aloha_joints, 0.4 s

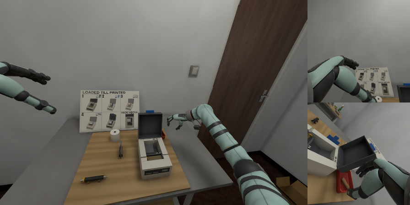R joints 29 63 13 78 111 -84 -21, 557 -493 962, 28 5 -96, 78 57 25, 42, tips 12 12 105, 18 66 105, 3 67 105. L joints 96 55 -38 125 79 -93 133, 475 6 1266, 37 -70 -61, -91 -13 -40, 81, tips 13 10 103, 18 -89 104, 3 -89 105. Torso joints 211. Base. Camera 162 -54 1367, 74 -53 -41, -54 -84 9
[1.683, 0.968, -0.657, 2.181, 1.387, -1.623, 2.327, 1.00, 0.013, 0.010, 0.103, 0.018, -0.089, 0.104, 0.003, -0.089, 0.105, 0.504, 1.100, 0.228, 1.369, 1.939, -1.468, -0.362, 0.52, 0.012, 0.012, 0.105, 0.018, 0.066, 0.105, 0.003, 0.067, 0.105, 0.211, 0.000, 0.000, 0.000]

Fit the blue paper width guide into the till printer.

[1.683, 0.967, -0.658, 2.177, 1.385, -1.622, 2.324, 1.00, 0.013, 0.010, 0.103, 0.018, -0.089, 0.104, 0.003, -0.089, 0.105, 0.403, 1.052, 0.207, 1.729, 1.894, -1.447, -0.303, 0.45, 0.012, 0.015, 0.105, 0.018, 0.064, 0.105, 0.003, 0.065, 0.105, 0.210, 0.000, 0.000, 0.000]
